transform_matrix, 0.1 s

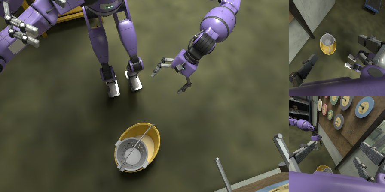R 397 -197 1365, 62 72 -32, 78 -61 13, 128. L 496 141 936, 12 -58 -80, -76 -58 30, 128. Camera 874 -90 1872, -35 12 -93, 31 95 0
right matrix: 0.102 0.780 0.617 0.397 0.335 -0.611 0.718 -0.197 0.937 0.133 -0.324 1.365; gripper: 0.128
left matrix: 0.643 -0.756 0.124 0.496 -0.569 -0.580 -0.583 0.141 0.512 0.304 -0.803 0.936; gripper: 0.128

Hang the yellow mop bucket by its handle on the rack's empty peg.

right matrix: 0.101 0.782 0.616 0.396 0.332 -0.610 0.720 -0.197 0.938 0.132 -0.321 1.364
left matrix: 0.653 -0.754 0.079 0.506 -0.614 -0.587 -0.528 0.123 0.445 0.296 -0.845 0.887; gripper: 0.088
